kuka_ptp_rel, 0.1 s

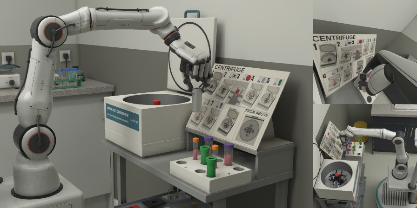R joints 4 4 86 -50 75 46, 657 -117 299, 14 8 -99, 50 -87 0, 18, tips 22 39 176, 21 92 178, 9 64 89, -14 61 80, -31 59 72. Torso joints 345. Base. Camera -341 -1316 531, 55 81 -19, 83 -56 0

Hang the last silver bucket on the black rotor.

PTP_REL {A1 -2.79, A2 0.36, A3 -1.10, A4 -1.84, A5 2.53, A6 1.32}
GRIP(2.3)
